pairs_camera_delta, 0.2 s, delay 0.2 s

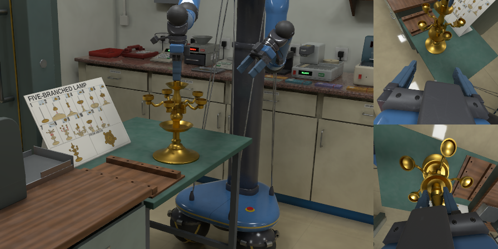R -36 -181 1859, -1 96 28, -6 28 -96, 37. L 235 -208 1947, -68 73 -3, -33 -27 90, 94. Base. Camera 673, 2 -96 -28

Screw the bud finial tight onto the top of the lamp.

R: position x=+0 y=+0 z=-1 rotation rx=-0.3 ry=+14.8 rz=+4.4 grip=-37 | base forward=+0 left=+0 turn_left=+0.0
